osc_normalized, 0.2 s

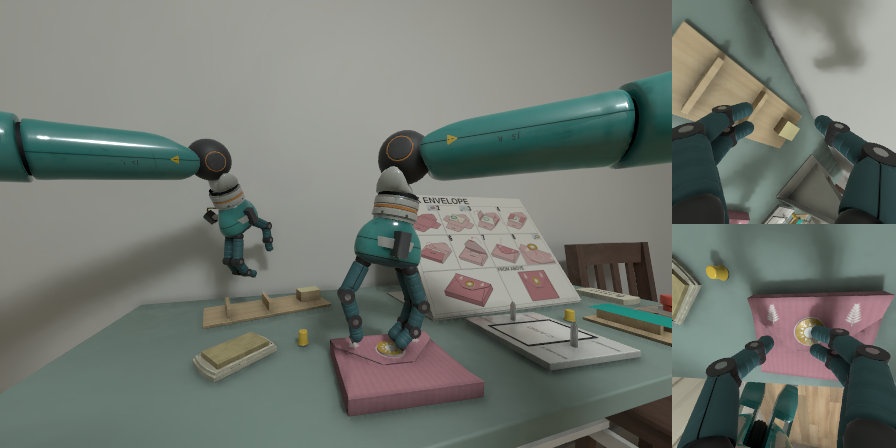R 503 15 50, -8 19 -98, 32 -93 -20, 41, tips 0 -20 149, 12 37 146, -12 37 147. L 696 273 110, 55 -12 -83, 81 -19 56, 67, tips 0 43 142, 12 -41 143, -12 -41 143. Base. Head 9 0. Camera 186 14 190, 99 15 0, 15 -99 0

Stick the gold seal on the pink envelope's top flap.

[-0.002, 0.006, -0.048, -0.006, -0.002, 0.008, 0.36, 0.000, 0.000, 0.000, 0.000, 0.000, 0.000, 0.000, 0.000, 0.000, 0.000, 0.000, 0.000, 0.000, 0.000, 0.000, -0.07, 0.000, 0.000, 0.000, 0.000, 0.000, 0.000, 0.000, 0.000, 0.000, 0.000, 0.000, 0.000, 0.000, 0.000]
